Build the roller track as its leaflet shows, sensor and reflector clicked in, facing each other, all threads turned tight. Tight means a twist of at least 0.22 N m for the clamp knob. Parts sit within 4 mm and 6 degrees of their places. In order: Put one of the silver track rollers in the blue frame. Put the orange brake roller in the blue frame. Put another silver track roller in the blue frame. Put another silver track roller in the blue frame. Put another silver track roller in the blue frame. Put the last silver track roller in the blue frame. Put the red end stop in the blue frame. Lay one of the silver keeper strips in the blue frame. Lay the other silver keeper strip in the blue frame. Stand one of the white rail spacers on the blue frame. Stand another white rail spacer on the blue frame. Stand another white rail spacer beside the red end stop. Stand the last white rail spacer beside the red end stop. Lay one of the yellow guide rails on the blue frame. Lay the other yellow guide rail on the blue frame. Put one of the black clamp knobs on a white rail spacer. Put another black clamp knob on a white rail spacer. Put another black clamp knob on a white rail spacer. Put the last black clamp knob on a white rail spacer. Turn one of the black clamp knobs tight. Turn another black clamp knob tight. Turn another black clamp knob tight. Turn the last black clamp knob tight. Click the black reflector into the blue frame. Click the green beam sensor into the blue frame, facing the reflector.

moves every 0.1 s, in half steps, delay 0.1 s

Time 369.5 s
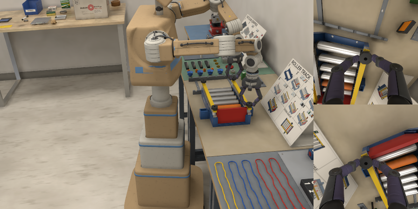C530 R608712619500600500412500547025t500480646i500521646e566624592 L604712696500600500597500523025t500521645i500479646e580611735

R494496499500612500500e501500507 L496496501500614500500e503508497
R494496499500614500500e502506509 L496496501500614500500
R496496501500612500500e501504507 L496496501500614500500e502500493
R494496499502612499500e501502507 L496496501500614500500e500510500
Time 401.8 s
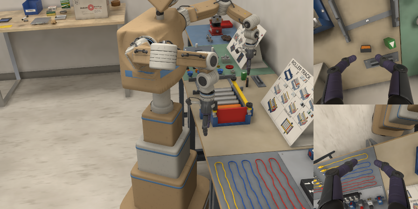C530 R544696543500600500529500596040t500471646i500528646e501603520 L632716723500600500520500598046t500532646i500469647e591620750

L496542501502498499500
L497554500
L497550500
L497538500t500495500i500506500
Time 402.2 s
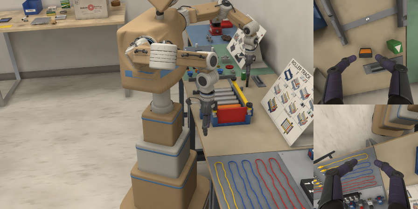C530 R544696543500600500529500596040t500471646i500528646e501603520 L631726724500600501519500598046t500532646i500469647e593625748

L497524500
L498512501t500495500i500506500
L497504500t500495500i500506500
Li500501500
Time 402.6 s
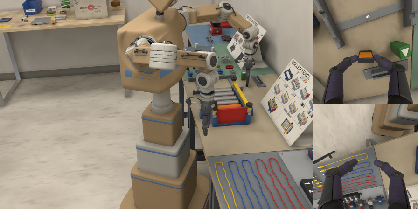C530 R544696543500600500529500596040t500471646i500528646e501603520 L631732724500600500519500598036t500527646i500474647e593629746

Lt500491497i500515495
Lt500482493i500529488
L497494500t500474489i500540480
L497478500i500538481
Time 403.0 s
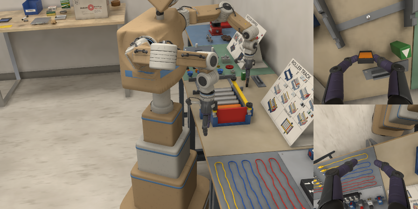C530 R544696543500600500529500596040t500471646i500528646e501603520 L631732724500600500519500598032t500524645i500476646e593629747

L497458497t500474489i500539481
L496430485i500538481
L492410468500498500500
L485412440500494500500
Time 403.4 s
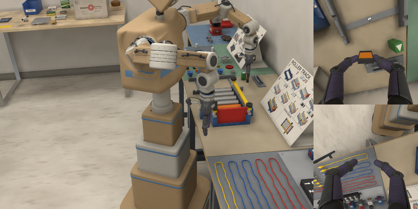C530 R544696543500600500529500596040t500471646i500528646e501603520 L631721721501600500519500598031t500524645i500476646e592625749

L479434417501492502500
L478458397500490503500
L476482388500490503500
L475494386500490500500
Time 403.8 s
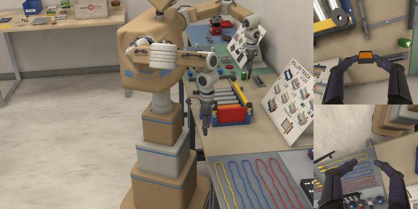C530 R544696543500600500529500596040t500471646i500528646e501603520 L627709702500600500513500599031t500524645i500476646e595618742

L474496388500490500500e522492413
L475496389498490501500e516488402
L475496386500490500500e511494399
L475498389500490500500e504502399
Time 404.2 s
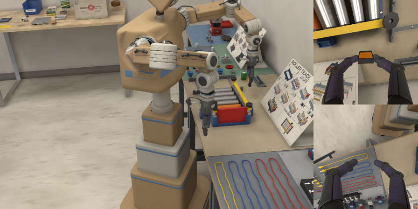C530 R544696543500600500529500596040t500471646i500528646e501603520 L622709677500600501505499600031t500524645i500476646e600617723

L475498389497490500500
L476498391497490500500
L477500395499492498500
L479516417499494498500
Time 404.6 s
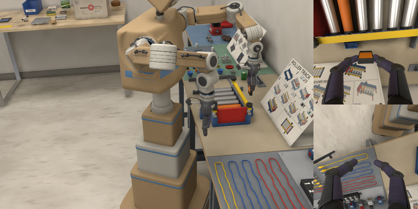C530 R544696543500600500529500596040t500471646i500528646e501603520 L618709652500600501497499600031t500524645i500476646e599618701

L485530440499494498500
L492534471
L497528493
L500514503
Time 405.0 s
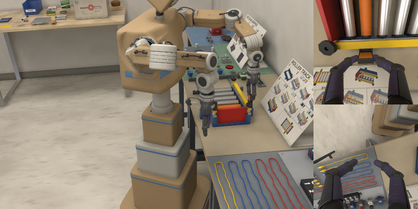C530 R544696543500600500529500596040t500471646i500528646e501603520 L615715640500600501494499600031t500524645i500476646e595624686

hold
hold
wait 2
L499498506
L498498507
